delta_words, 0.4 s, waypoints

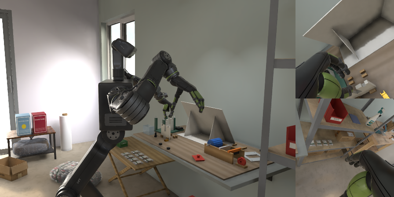R 161 185 1023, 0 100 0, 95 0 -30, 96, tips 15 -12 123, 21 106 124, 4 106 125, -13 107 122, -28 104 102. L 150 385 1817, 0 100 -1, -84 -1 -54, 24, tips 15 -28 124, 24 -66 125, 6 -66 125, -10 -40 67, -21 -39 59. Base. Camera 571, 0 14 99, 100 0 0

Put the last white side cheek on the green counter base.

R right 0t500500500i500500500r500500500 L right 2 down 91 near 2 cw 1 open 1t500500500i500500500m500500500r500500500l500500500 B500500500
